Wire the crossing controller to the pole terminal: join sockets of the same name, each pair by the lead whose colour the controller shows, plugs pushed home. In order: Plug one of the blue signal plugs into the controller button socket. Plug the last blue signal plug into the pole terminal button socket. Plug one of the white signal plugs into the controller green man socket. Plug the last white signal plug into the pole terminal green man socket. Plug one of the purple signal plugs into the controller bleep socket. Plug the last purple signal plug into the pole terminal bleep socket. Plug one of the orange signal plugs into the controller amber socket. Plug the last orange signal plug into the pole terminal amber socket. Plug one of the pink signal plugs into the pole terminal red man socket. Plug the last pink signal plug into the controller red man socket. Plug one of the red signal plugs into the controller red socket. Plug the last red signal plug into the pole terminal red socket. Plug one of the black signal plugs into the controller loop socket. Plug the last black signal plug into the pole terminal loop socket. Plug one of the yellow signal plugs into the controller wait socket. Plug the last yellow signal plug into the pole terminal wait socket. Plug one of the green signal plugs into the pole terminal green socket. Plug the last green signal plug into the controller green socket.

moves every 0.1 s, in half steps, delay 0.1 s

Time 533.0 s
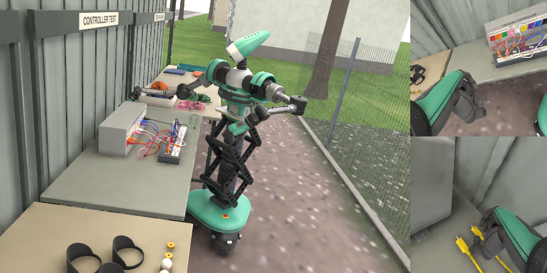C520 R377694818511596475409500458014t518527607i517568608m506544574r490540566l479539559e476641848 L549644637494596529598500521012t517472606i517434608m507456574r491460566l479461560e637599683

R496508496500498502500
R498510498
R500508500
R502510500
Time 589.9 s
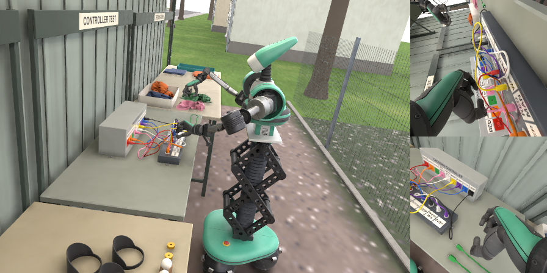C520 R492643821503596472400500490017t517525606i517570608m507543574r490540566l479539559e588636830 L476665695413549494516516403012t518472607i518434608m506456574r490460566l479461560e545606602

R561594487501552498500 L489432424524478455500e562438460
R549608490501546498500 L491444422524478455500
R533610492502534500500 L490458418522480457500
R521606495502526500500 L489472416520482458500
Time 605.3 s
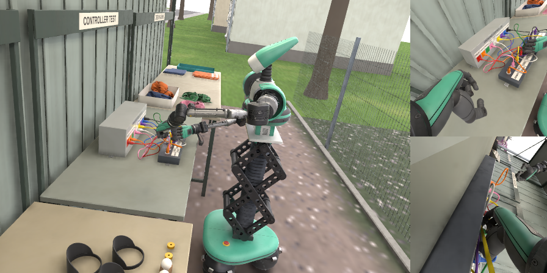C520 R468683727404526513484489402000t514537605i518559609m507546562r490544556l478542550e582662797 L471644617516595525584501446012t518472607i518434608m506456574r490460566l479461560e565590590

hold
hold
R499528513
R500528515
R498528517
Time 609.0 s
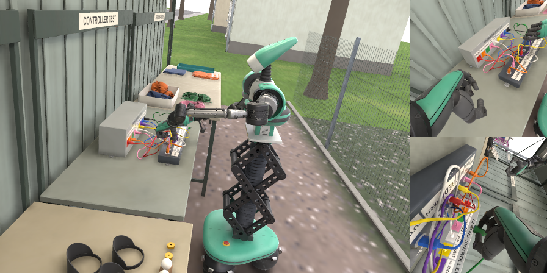C520 R467661727405527513484491402002t516535606i519558609m507546562r490544555l478541550e573654808 L471645618516595525584500446012t518472607i518434608m506456574r490460566l479461560e565590590

hold
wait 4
R506504507504502499500
R509508512506506499500
R509520510506506499500
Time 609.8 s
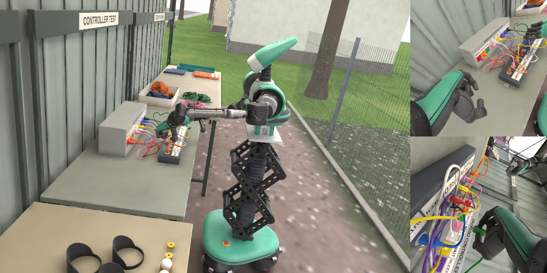C520 R468662728405527515483493402002t516535606i519558609m507546562r490544555l478541550e572653808 L471645618516595525584500446012t518472607i518434608m506456574r490460566l479461560e565590590

R505532503
R502540500
R499538496
R496538493
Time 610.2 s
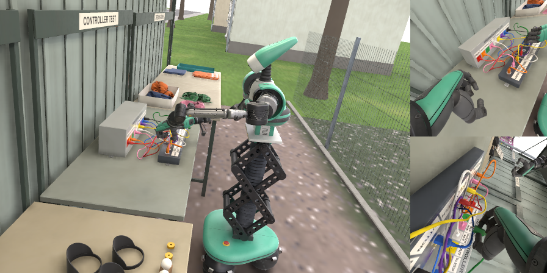C520 R469669729405528517480495402002t516535606i519558609m507546562r490544555l478541550e576656806 L471645618516595525584500446012t518472607i518434608m506456574r490460566l479461560e565590590

R496536491
R496532493
R499526496
R500520500
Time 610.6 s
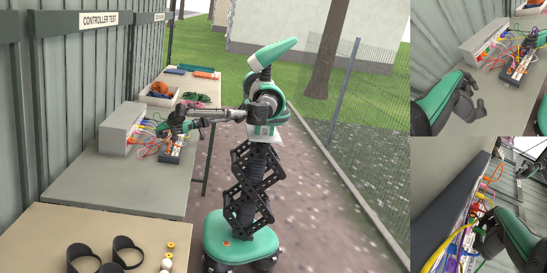C520 R468676727405527517481495402002t516535606i519558609m507546562r490544555l478541550e578659802 L471645618516595525584500446012t518472607i518434608m506456574r490460566l479461560e565590590

R500518500
hold
hold
Rt503514493i503484490r500500501l501500501
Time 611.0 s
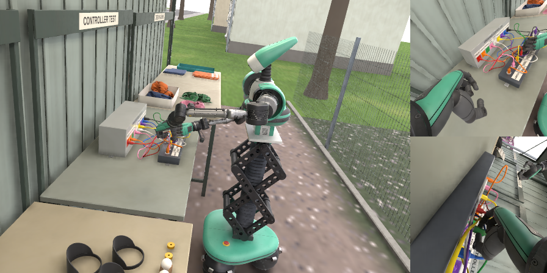C520 R468678727405527517480494402002t516535606i519558609m507546562r490544555l478541550e579660800 L471645618516595525584500446012t518472607i518434608m506456574r490460566l479461560e565590590

Rt502512494i502486491
hold
hold
Rt503513494i499485491
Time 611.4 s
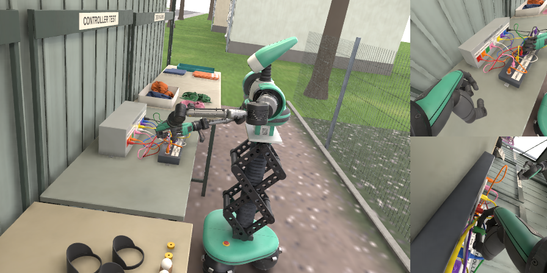C520 R468678727405527517480494402002t516535605i523557609m507546562r490544556l478542551e579660800 L471645618516595525584500446012t518472607i518434608m506456574r490460566l479461560e565590590

Rt504516492i499483489
hold
R500500500t503512494i500486491
Ri502486492
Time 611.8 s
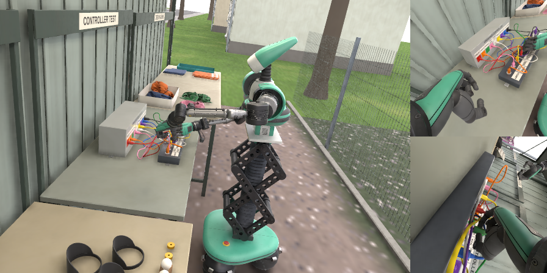C520 R468678727405528517480495402002t516535606i519558609m507546562r490544556l478542551e579660801 L471645618516595525584500446012t518472607i518434608m506456574r490460566l479461560e565590590

Rt503512494
hold
hold
hold
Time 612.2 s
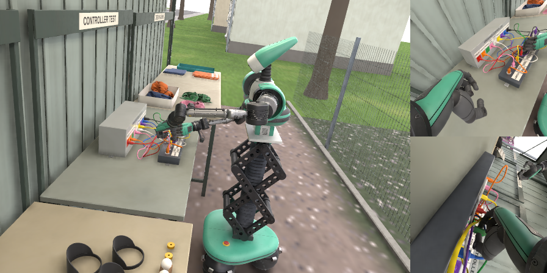C520 R468678727405527517481495402002t516534606i518558609m507546562r490544556l478542551e579660800 L471645618516595525584500446012t518472607i518434608m506456574r490460566l479461560e565590590

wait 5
R500504502
R500508502
R502512500502500500500
R502512500
R502512501
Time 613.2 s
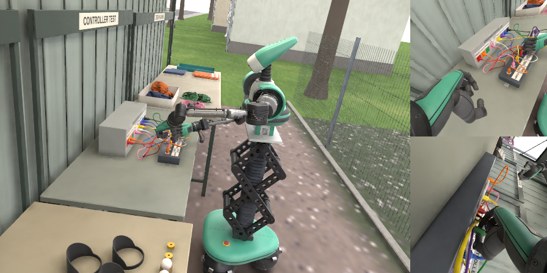C520 R468680727405527517481495402002t516534606i518558609m507546562r490544556l478542551e579660800 L471645618516595525584500446012t518472607i518434608m506456574r490460566l479461560e565590590

R500510502
R502510501t503514493i503485490
R502510501t503517491i504482488
R502512501t503519489i504480486
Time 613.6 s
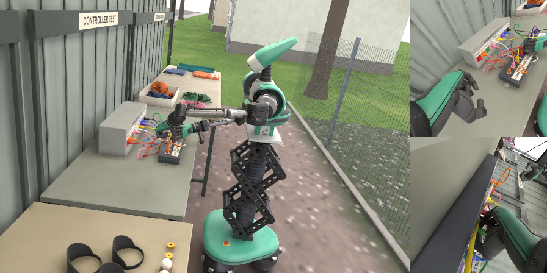C520 R468682727405527517481495402002t516534606i518558609m507546562r490544556l478542551e580661799 L471645617516595525584500446012t518472607i518434608m506456574r490460566l479461560e565590590

R503512503t504521488i504478484
R503510503501500498500t505523486i505476482
Rt506525484i506474480
hold
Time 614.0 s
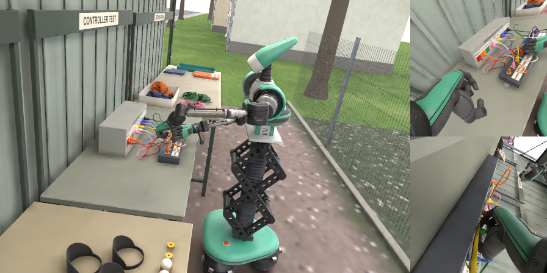C520 R468682727405527517481495402001t515536605i519558609m507546562r490544556l478542551e581661799 L471645617516595525584500446012t518472607i518434608m506456574r490460566l479461560e565590590

hold
R501514506t506524484
R502520508
R504526507
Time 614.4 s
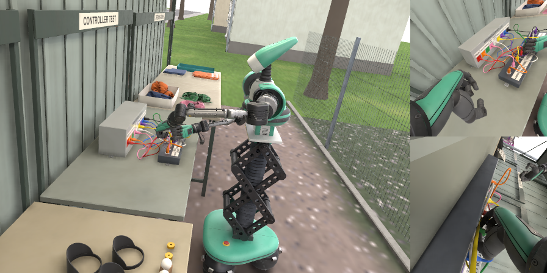C520 R468682727405528517481495402001t515536605i518558609m507546562r490544556l478542551e581661799 L471645617516595525584500446012t518472607i518434608m506456574r490460566l479461560e565590590

R504532509
R505532511501500498500
R503534512
R503534512
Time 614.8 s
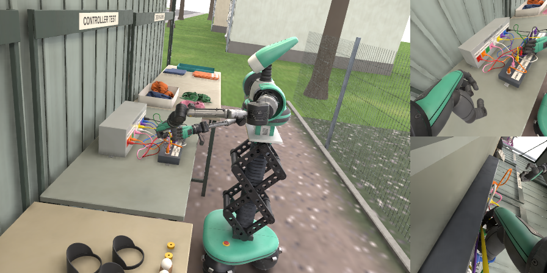C520 R468683727405527516481494402000t514537604i518559609m507546562r490544556l478542551e582661798 L471645617516595525584501446012t518472607i518434608m506456574r490460566l479461560e565590590

hold
hold
hold
R501508506t507521486i506474480
